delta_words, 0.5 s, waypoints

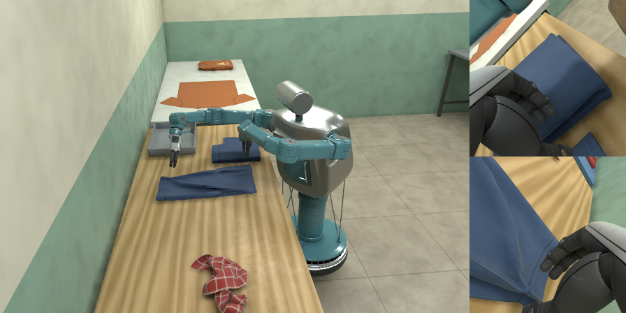R -326 922 1713, -21 98 -4, 5 -3 -100, 44, tips 15 18 125, 21 76 125, 4 76 125. L 45 934 1829, -1 100 5, 8 6 -100, 38, tips 15 -20 124, 21 -74 125, 4 -74 125. Base. Camera 1018, -1 46 89, 100 2 0

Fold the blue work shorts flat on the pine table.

R right 108 down 40 away 15 tipaway 5 cw 6 tipright 11 open 3t500498500i500502500m500501500 L right 6 down 31 near 15 tipnear 3 open 1t500501500i500500500m500500500 B500500500
